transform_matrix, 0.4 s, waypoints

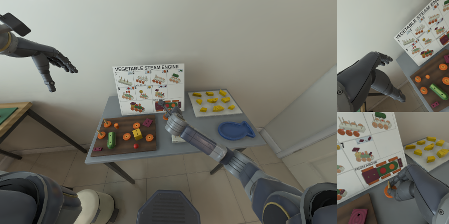R 542 24 66, 40 50 -77, 78 -62 0, 0, tips 15 37 124, 16 57 125, 6 45 63, -10 43 56, -22 42 51. L 451 386 358, 0 0 -100, -100 0 0, 96, tips 15 12 123, 21 -106 124, 4 -106 125, -13 -107 122, -28 -104 102. Base. Camera 112 4 578, 66 2 -75, 3 -100 0
right matrix: 0.479 0.782 0.398 0.542 0.598 -0.623 0.505 0.024 0.643 -0.004 -0.766 0.066; gripper: 0.000; thumb: 0.015 0.037 0.124; index: 0.016 0.057 0.125; middle: 0.006 0.045 0.063; ring: -0.010 0.043 0.056; little: -0.022 0.042 0.051
left matrix: 0.000 -1.000 -0.002 0.451 -1.000 0.000 -0.002 0.386 0.002 0.002 -1.000 0.358; gripper: 0.096; thumb: 0.015 0.012 0.123; index: 0.021 -0.106 0.124; middle: 0.004 -0.106 0.125; ring: -0.013 -0.107 0.122; little: -0.028 -0.104 0.102
base: 0.000 0.000 0.000

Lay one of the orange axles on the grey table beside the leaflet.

right matrix: 0.514 0.746 0.424 0.547 0.569 -0.666 0.482 0.000 0.642 -0.006 -0.767 0.036; thumb: 0.017 0.051 0.120; index: 0.018 0.044 0.120; middle: 0.006 0.045 0.062; ring: -0.010 0.043 0.055; little: -0.021 0.042 0.051
left matrix: 0.000 -1.000 -0.001 0.452 -1.000 0.000 0.000 0.386 0.000 0.001 -1.000 0.358
